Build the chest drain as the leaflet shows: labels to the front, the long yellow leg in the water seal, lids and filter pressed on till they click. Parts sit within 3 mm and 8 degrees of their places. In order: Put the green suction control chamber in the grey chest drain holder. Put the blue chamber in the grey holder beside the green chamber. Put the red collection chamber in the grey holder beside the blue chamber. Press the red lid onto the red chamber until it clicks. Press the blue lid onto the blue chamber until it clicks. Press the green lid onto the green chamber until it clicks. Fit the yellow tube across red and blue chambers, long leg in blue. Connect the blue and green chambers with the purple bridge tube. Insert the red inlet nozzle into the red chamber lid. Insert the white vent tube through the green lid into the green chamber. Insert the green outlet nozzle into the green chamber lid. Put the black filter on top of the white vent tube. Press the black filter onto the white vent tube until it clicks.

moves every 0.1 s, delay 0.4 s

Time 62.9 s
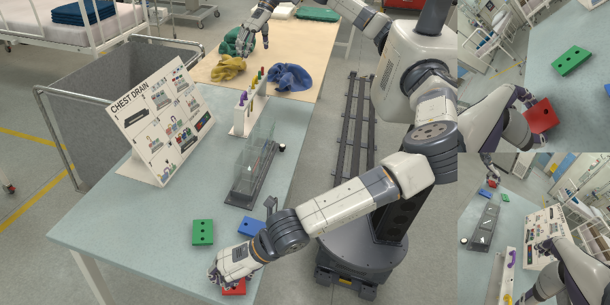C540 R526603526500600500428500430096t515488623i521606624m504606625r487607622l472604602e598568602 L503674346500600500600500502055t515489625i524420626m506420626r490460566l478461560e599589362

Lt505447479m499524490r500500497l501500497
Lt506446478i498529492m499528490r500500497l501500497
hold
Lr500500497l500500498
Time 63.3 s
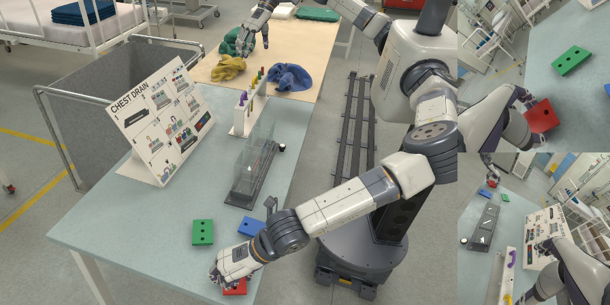C540 R526603526500600500428500430096t515488623i521606624m504606625r487607622l472604602e598568602 L503674346500600500600500502050t515488624i523423626m506423625r490460565l479461559e599589362

L500497500m499528489r499500497l500500498
L500490500
L500481502r500499498l500499498
L501472505500501500500
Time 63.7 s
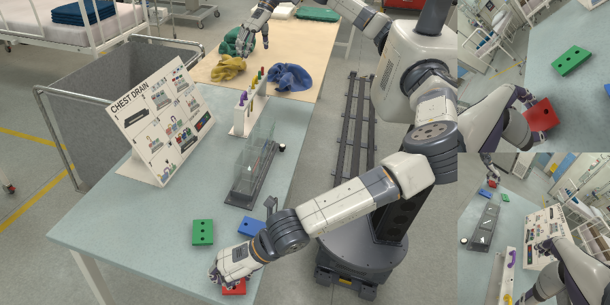C540 R526603526500600500428500430096t515488623i521606624m504606625r487607622l472604602e598568602 L503674346500600500600500502049t515486625i525423625m507422625r491460561l480461555e599589362

L501464513500502500500
L503459522499503499500t506446477r499499499l500499499
L504460532499505499500
L506463539499506499500
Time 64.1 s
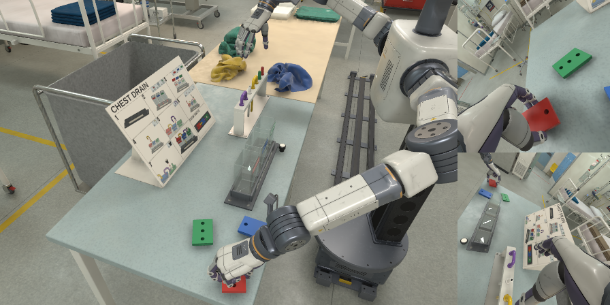C540 R526603526500600500428500430096t515488623i521606624m504606625r487607622l472604602e598568602 L503670346500600500600500502049t515487625i525423625m507422625r490460558l479460553e600588361

L506469545499506499500r500499499l500499499e509477502
L506473549499507499500e505476505
L507477551499508499500
L508479552499508498500
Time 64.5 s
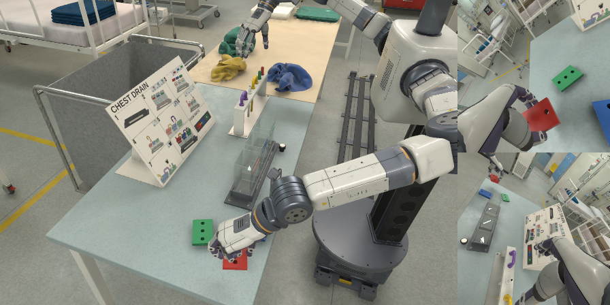C540 R526603526500600500428500430096t515488623i521606624m504606625r487607622l472604602e598568602 L504655354500600499600500498049t515486625i525423625m507422625r490459557l479459551e606581360

L507479552499507498500
L507479553499507499500
L507480553499508499500
L507480553499508499500e492475516
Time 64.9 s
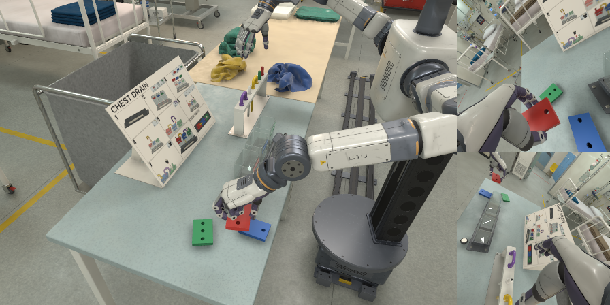C540 R526603526500600500428500430096t515488623i521606624m504606625r487607622l472604602e598568602 L507644373501600497599498488049t515486625i525423625m507422625r490458556l478458551e608572361

L507483552499508498500e490475519
L507487553499508498500
L507495549499507498500
L505504541500506499500
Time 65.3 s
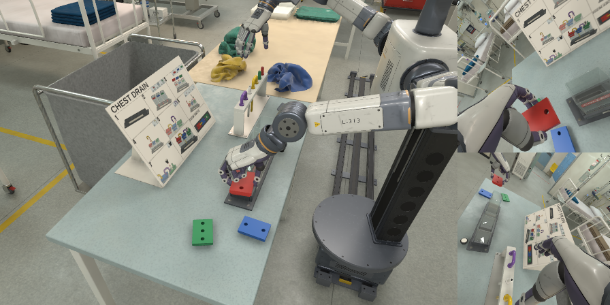C540 R526603526500600500428500430096t515488623i521606624m504606625r487607622l472604602e598568602 L510636394502600495598497478049t515486625i525423625m507422625r490458556l478458551e607563366

L504511528500504499500t507446477r500499500
L502515515
L501512505
L500507501
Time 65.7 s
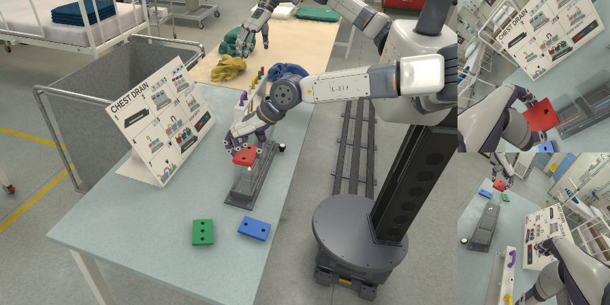C540 R526603526500600500428500430096t515488623i521606624m504606625r487607622l472604602e598568602 L513631415504600492595494468049t515486625i525423625m507422625r490458556l478458551e603553374

hold
hold
hold
L500503498500501500500
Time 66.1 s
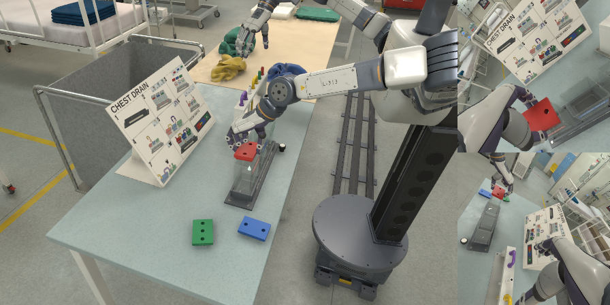C540 R526603526500600500428500430096t515488623i521606624m504606625r487607622l472604602e598568602 L514636422505600492593493465049t516486625i525423625m507422625r490457556l478458551e598552378

L500506497499501499500
L500507498
L499506500
L499504503
L498503504
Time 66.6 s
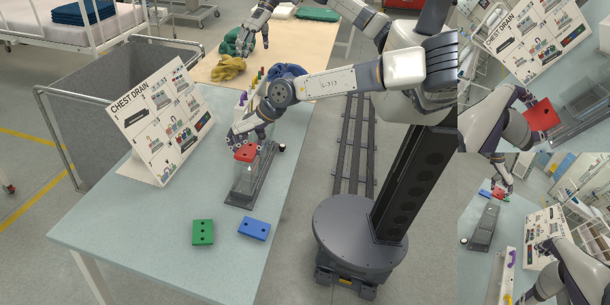C540 R526603526500600500428500430096t515488623i521606624m504606625r487607622l472604602e598568602 L514636422505600492593493464049t516486625i525423625m507422625r490457556l478458551e598552377

L499502503503500502500
L500503500506500504500
L502504497507500505500
L503505496506500504500
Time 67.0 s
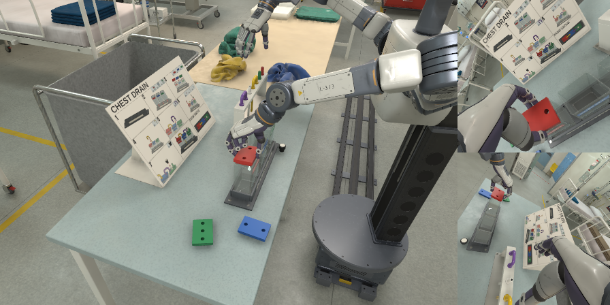C540 R526603526500600500428500430096t515488623i521606624m504606625r487607622l472604602e598568602 L514639422506599491593492464049t516486625i525423625m507422625r490457556l478458551e597553378

L502503497504500503500
hold
hold
hold
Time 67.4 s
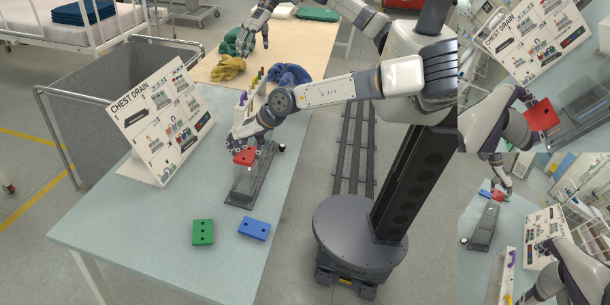C540 R526603526500600500428500430096t515488623i521606624m504606625r487607622l472604602e598568602 L514640422501600497593498464049t516486625i525423625m507422625r490457556l478458551e598555375

hold
L500505500
L500508500
L500511499
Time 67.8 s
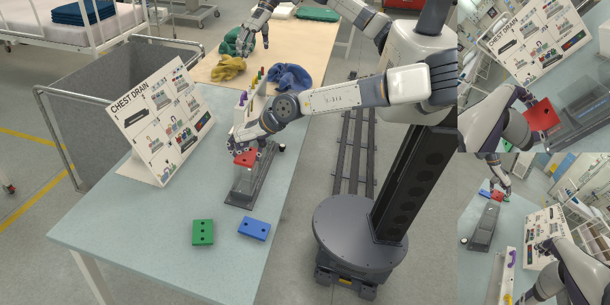C540 R526603526500600500428500430096t515488623i521606624m504606625r487607622l472604602e598568602 L514641422499600501593502464049t517486625i525422625m507422625r490457556l478458551e600557373

L500514499e495500503
L500517498500500499500e494500504
L500519498t505446478
L500519498
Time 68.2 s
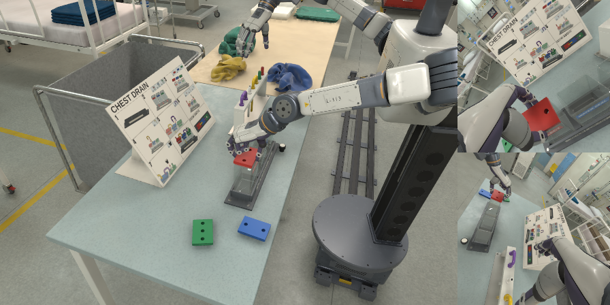C540 R526603526500600500428500430096t515488623i521606624m504606625r487607622l472604602e598568602 L514641422498600501593502464049t516486625i525423625m507422625r490457556l478458551e600557373

hold
hold
hold
L501514497
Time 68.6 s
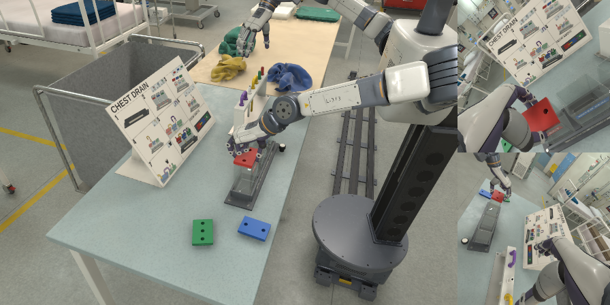C540 R527603526499600500428500430096t515488623i521606624m504606625r487607622l472604602e598568602 L514642422498600501593503464049t516487624i525423625m507423624r490457556l478458551e599556374

L501510497
L500505498
L501500498
L501496498
L501493499
L500493500
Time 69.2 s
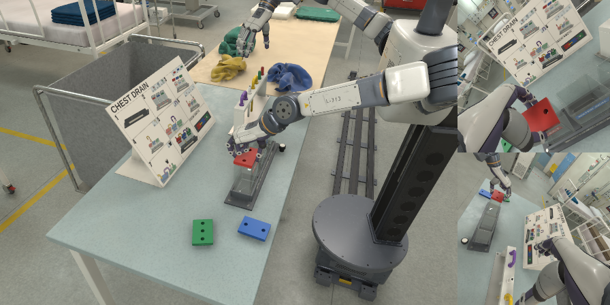C540 R526603526500600500428500430096t515488623i521606624m504606625r487607622l472604602e598568602 L514642422498600501593502464049t516487624i525423625m507423624r490457556l478458551e599556374

hold
L500498500
hold
hold
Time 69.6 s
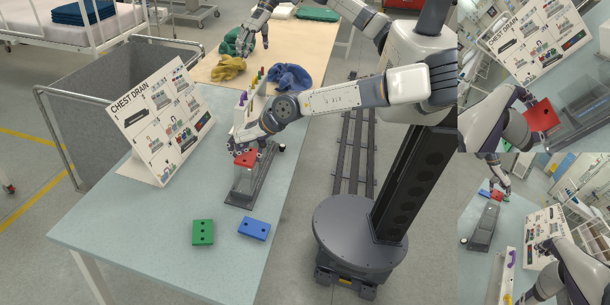C540 R525603526500600500428500430096t515488623i521606624m504606625r487607622l472604602e598568602 L514641422499600501593501464049t516487624i525423625m507423625r490457556l478458551e600556373

L500503500t502470493i498515497m499514496
L500506500t501500500i500501500m500501500
L501506500t500502500i500498500m500498500
Lt500503500i500496500m500496500
Lt500509499i500490500m500490500r500501502l500501501
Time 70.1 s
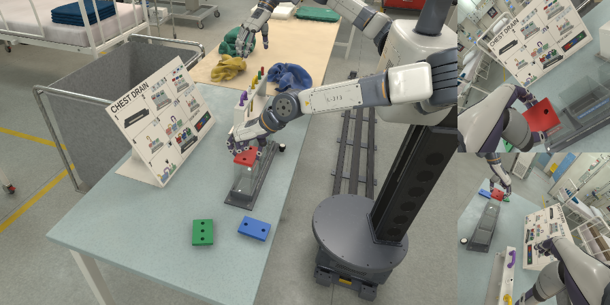C540 R526603526500600500428500430096t515488623i521606624m504606625r487607622l472604602e598568602 L514640422499600501593502464049t516487624i525423625m507423625r490457556l478458551e601556373

Lt499517499i499479500m500479500r500500504l501502505
Lt499512500i499485500m499485500r500502506l500501504
Lt499504500i499494500m499494500r500501503l501502504
Lr500500502l500501504
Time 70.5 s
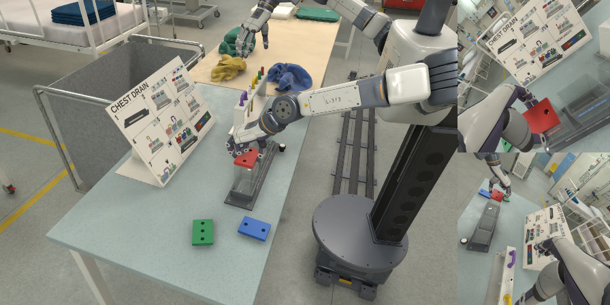C540 R526603526500600500428500430096t515488623i521606624m504606625r487607622l472604602e598568602 L514641422499600501593502464055t516491624i525421625m507420625r490457556l478458551e600556373

L500499500t500497500r500500502l501501504
L500491500l500500503
L499480500r500500502
L500472497500497500500r500500502
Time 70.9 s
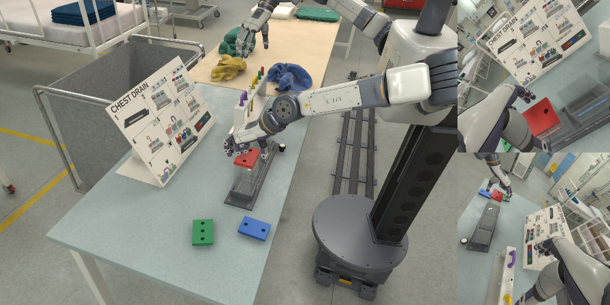C540 R526603526500600500428500430096t515488623i521606624m504606625r487607622l472604602e598568602 L514641422499600501593501464086t515505624i524403626m506403625r490459561l478460555e600556373

L501471494500492500500
L503480484500482500500r500501501e512475511
L504493475500471499500r500501501e510468519
L505508468500464499500e504479515
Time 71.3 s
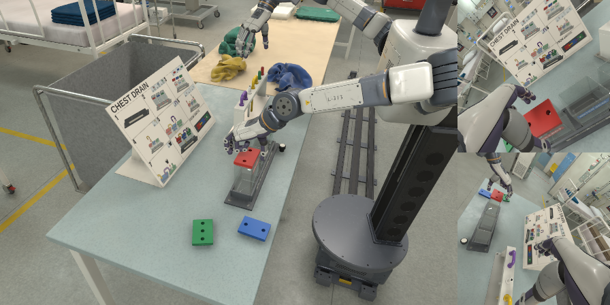C540 R526603526500600500428500430096t515488623i521606624m504606625r487607622l472604602e598568602 L514638422499600501593501464082t515502624i524405626m506405625r490459564l478461559e601556373

L505521467500462499500e497500502
L504530466500461499500e489509498
L503535466500461499500e482509503
L504537466499461500500e477508508
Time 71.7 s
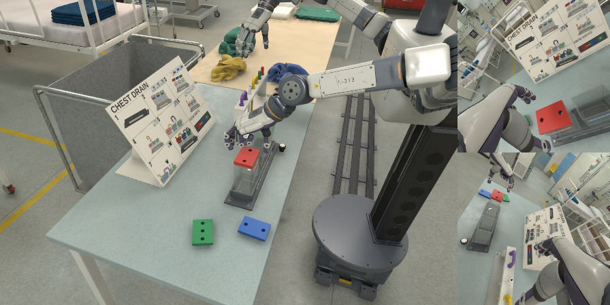C540 R526603526500600500428500430096t515488623i521606624m504606625r487607622l472604602e598568602 L515630416499600501599501486082t515502624i524405626m506405625r490459565l478461559e606548376

L504537467499461500500e474510510
L504538467499462500500e472513510
L504538469500465500500e472517510
L504536473500470500500
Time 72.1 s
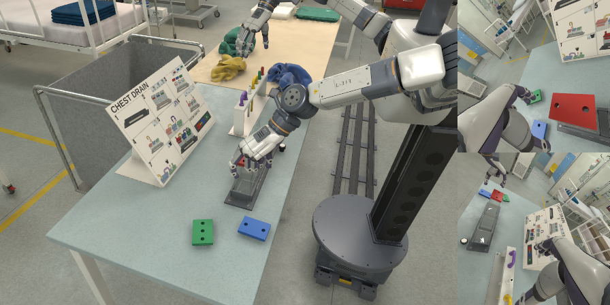C540 R526603525500600500428500430096t515488623i521606624m504606625r487607622l472604602e598568602 L517640402500600501593499537082t515502624i524405626m506405625r490460566l478461559e603549377

L503530479500476500500
L502523487500484500500
L501516493500491500500
L501509497
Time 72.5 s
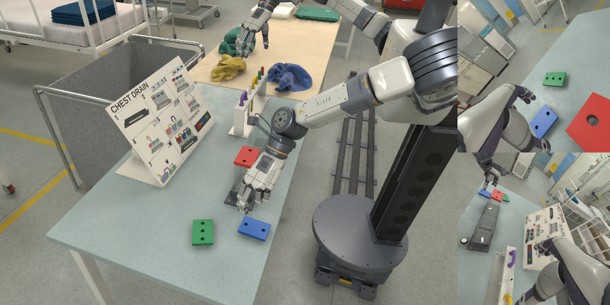C540 R526603526500600500428500430096t515488623i521606624m504606625r487607622l472604602e598568602 L518655389500600500562500578082t515502624i524405626m506405625r490460566l478461559e592554380

hold
hold
hold
L500505500t500493500i500503499m500505500
